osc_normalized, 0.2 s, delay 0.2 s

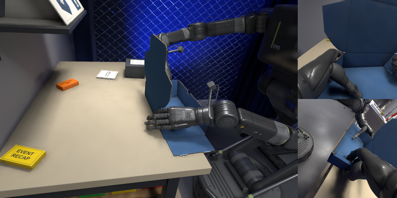R 540 -108 829, 0 -5 -100, -3 100 -5, 30, tips 15 31 123, 21 74 125, 4 77 125, -13 73 121, -27 75 109. L 594 95 825, 37 -67 -64, -93 -24 -30, 96, tips 23 32 114, 20 -75 126, 4 -106 125, -14 -121 117, -32 -112 97. Base. Camera 780 648 1234, -19 -84 -50, -98 18 8

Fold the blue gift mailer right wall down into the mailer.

[0.001, -0.015, 0.009, 0.087, 0.006, 0.001, 0.84, -0.004, 0.017, -0.006, -0.002, -0.015, -0.005, 0.000, -0.011, -0.005, 0.003, -0.006, 0.002, 0.000, -0.008, 0.000, 0.002, 0.002, 0.003, 0.000, 0.000, 0.000, -0.93, 0.000, 0.000, 0.000, 0.000, 0.000, 0.000, 0.000, 0.000, 0.000, 0.000, 0.000, 0.000, 0.000, 0.000, 0.000, 0.000, 0.000, 0.000]
